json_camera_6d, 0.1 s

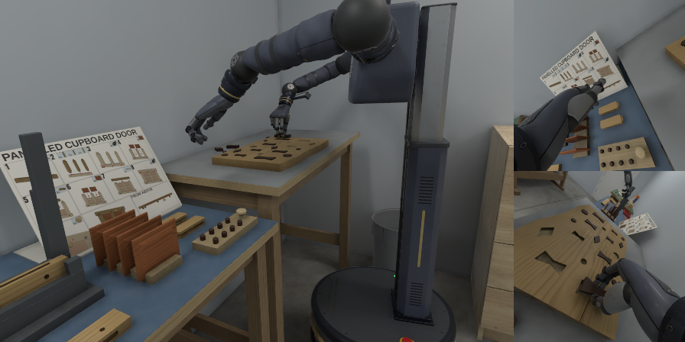R 117 -169 1471, 2 98 22, -50 20 -84, 13, tips 15 33 124, 23 62 125, 6 61 125, -10 42 56, -22 42 51. L -113 -74 876, 5 96 27, 95 3 -30, 0, tips 64 -96 80, 23 -81 105, 5 -84 111, -13 -78 106, -32 -69 91. Base. Camera 1133, -5 -96 -27
{"right": {"position": [0.117, -0.169, 1.471], "rotation": [0.863, 0.094, -0.496, -0.504, 0.197, -0.841], "gripper": 0.013, "thumb": [0.015, 0.033, 0.124], "index": [0.023, 0.062, 0.125], "middle": [0.006, 0.061, 0.125], "ring": [-0.010, 0.042, 0.056], "little": [-0.022, 0.042, 0.051]}, "left": {"position": [-0.113, -0.074, 0.876], "rotation": [0.300, -0.270, 0.915, 0.953, 0.035, -0.302], "gripper": 0.000, "thumb": [0.064, -0.096, 0.080], "index": [0.023, -0.081, 0.105], "middle": [0.005, -0.084, 0.111], "ring": [-0.013, -0.078, 0.106], "little": [-0.032, -0.069, 0.091]}, "base": [0.000, 0.000, 0.000]}

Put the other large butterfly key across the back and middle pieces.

{"right": {"position": [0.118, -0.162, 1.473], "rotation": [0.863, 0.095, -0.497, -0.505, 0.197, -0.840], "gripper": 0.000, "thumb": [0.016, 0.044, 0.121], "index": [0.023, 0.056, 0.123], "middle": [0.006, 0.056, 0.123], "ring": [-0.011, 0.042, 0.056], "little": [-0.021, 0.041, 0.052]}, "left": {"position": [-0.113, -0.074, 0.876], "rotation": [0.300, -0.270, 0.915, 0.953, 0.034, -0.302], "gripper": 0.000, "thumb": [0.064, -0.097, 0.079], "index": [0.023, -0.081, 0.105], "middle": [0.004, -0.084, 0.111], "ring": [-0.013, -0.078, 0.106], "little": [-0.032, -0.069, 0.092]}, "base": [0.000, 0.000, 0.000]}
